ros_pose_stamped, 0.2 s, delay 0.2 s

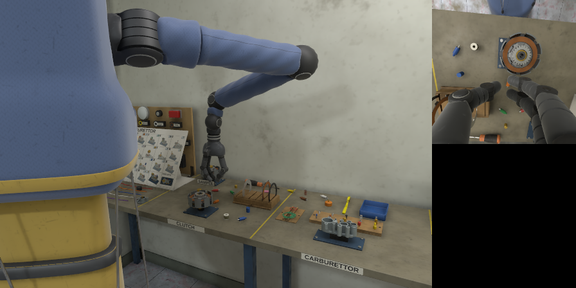R 533 -461 153, 2 2 -100, 58 81 3, 11, tips 0 -17 176, 15 16 178, -15 16 178. Base. Camera -863 -371 632, 97 -7 -22, -8 -100 -4
pose: {position: {x: 0.5325, y: -0.4610, z: 0.1529}, orientation: {x: 0.305, y: 0.952, z: 0.015, w: 0.008}}
gripper: {position: 0.0106}
thumb: {thumb_x: 0.0000, thumb_y: -0.0171, thumb_z: 0.1764}
index: {index_x: 0.0152, index_y: 0.0160, index_z: 0.1781}
middle: {middle_x: -0.0152, middle_y: 0.0159, middle_z: 0.1779}
base: {forward: 0.0000, left: 0.0000, turn_left: 0.000}

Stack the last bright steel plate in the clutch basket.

pose: {position: {x: 0.5469, y: -0.5018, z: 0.1578}, orientation: {x: 0.305, y: 0.952, z: 0.015, w: 0.007}}
gripper: {position: 0.0120}
thumb: {thumb_x: 0.0000, thumb_y: -0.0181, thumb_z: 0.1764}
index: {index_x: 0.0152, index_y: 0.0152, index_z: 0.1780}
middle: {middle_x: -0.0152, middle_y: 0.0169, middle_z: 0.1779}
